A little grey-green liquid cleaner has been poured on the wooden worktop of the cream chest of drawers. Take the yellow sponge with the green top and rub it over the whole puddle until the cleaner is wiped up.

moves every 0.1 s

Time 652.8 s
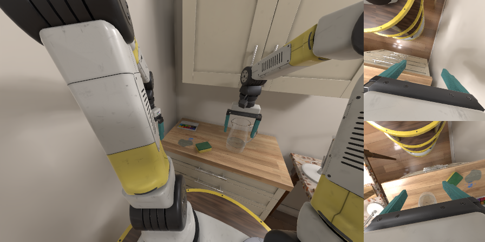C530 R570589374500600500409500541110e572491291 L461594375500600500409500541110e470487296

R500499499 L500499499500500500490
L505501501500502500500
L512505503500504500500
L519509506500507500500
L526513510500509500500
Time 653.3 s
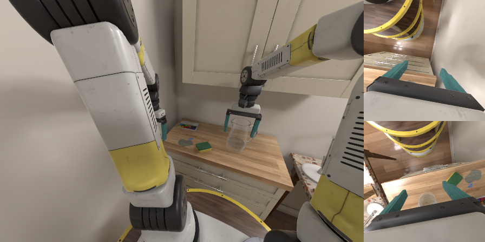C530 R570589374500600500409500541110e572491291 L468597378500600499412500548100e470487299

L532516513501512500500
L536517514501514500500
L539518514500514500500
L540519515500514499500
L539519516501515499500
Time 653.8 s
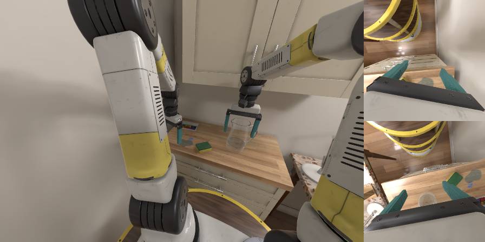C530 R570589374500600500409500541110e572491291 L488607387500600499428500569100e474489314

L539519516501515500500
L540519515501514500500
L540519515501514499500
L539518515500515499500
L539518516500515500500
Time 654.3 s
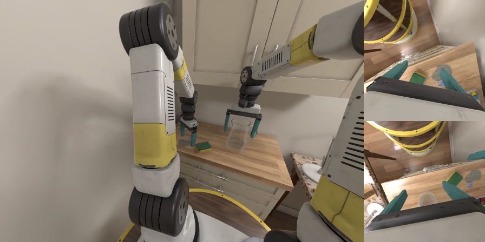C530 R570589374500600500409500541110e572491291 L510618396500600499451500587100e483494331

L538518516501514500500
L537518515501513499500
L533516512501510499500
L527513510501506500500
L520509507500503500500
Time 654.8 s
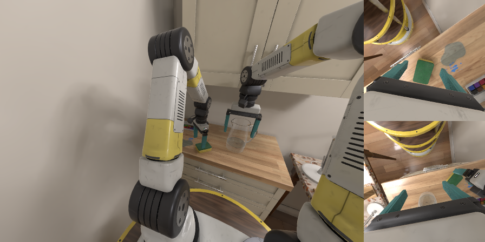C530 R570589374500600500409500541110e572491290 L528628403500600500468500595100e493501345

L513506505
L507503502
hold
L500499499
hold
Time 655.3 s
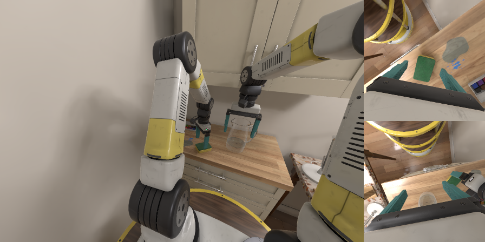C530 R569589374500600500409500541110e572491290 L531629404500600500468500595100e495503348

hold
hold
hold
L499499498
hold
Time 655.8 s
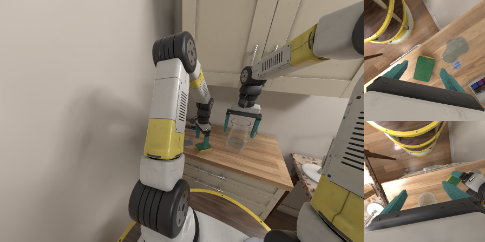C530 R569589374500600500409500541110e572491290 L531629404500600500468500595100e495503348

hold
L501500499
L504504501
L507510503501501500500
L508515503501502500500
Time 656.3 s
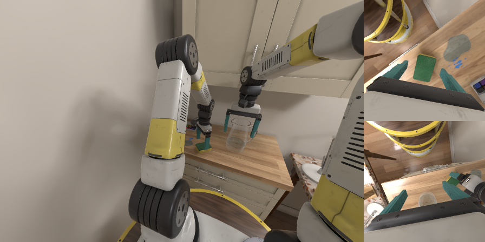C530 R570589374500600500409500541110e572491290 L533632405500600500470500595100e497504349

L508518503
L506518502500501500500
L503516501
L501511500
L500507499
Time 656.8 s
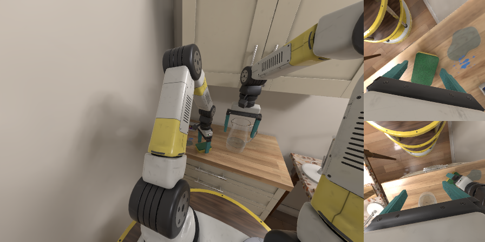C530 R569589374500600500409500541110e572491290 L535641407500600500471500596100e500509355

L500503499
L500501499
hold
hold
L500500499500500500460
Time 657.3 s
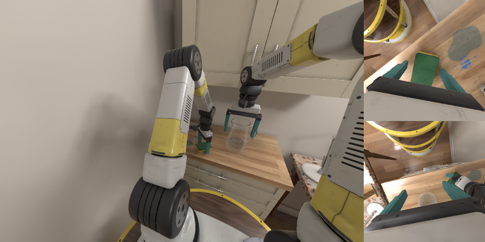C530 R569589374500600500409500541110e572491290 L535642407500600500471500596100e501510355

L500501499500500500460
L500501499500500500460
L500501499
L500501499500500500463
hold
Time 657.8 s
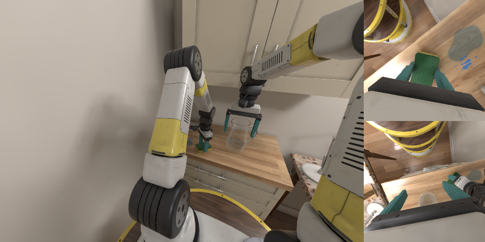C530 R569589374500600500409500541110e572491290 L535642407500600500471500596061e501510356

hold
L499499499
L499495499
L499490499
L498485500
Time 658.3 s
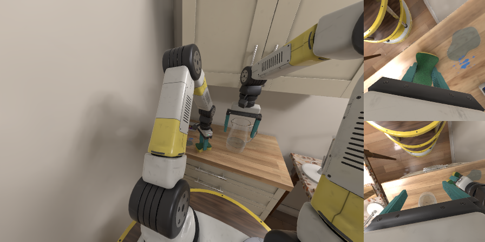C530 R569589374500600500409500541110e572491290 L535639407500600500471500596044e500509355

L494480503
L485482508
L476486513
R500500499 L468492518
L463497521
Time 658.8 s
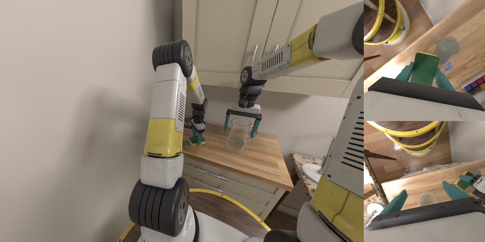C530 R570589374500600500409500541110e572491290 L523632414500600500471500596063e493507353

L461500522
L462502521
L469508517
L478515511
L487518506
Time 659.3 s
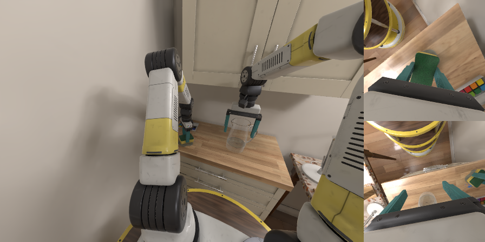C530 R570589374500600500409500541110e572491290 L506638423500600500471500596050e485511359

L495518502
L499514500
L500509499
hold
hold
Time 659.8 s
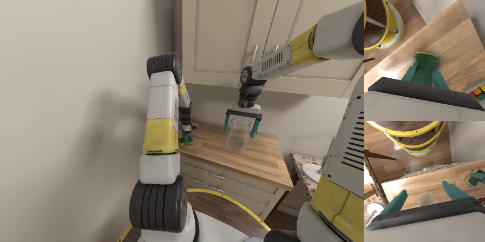C530 R570589374500600500409500541110e572491290 L505643424500600500471500596044e485515362

hold
hold
hold
hold
hold
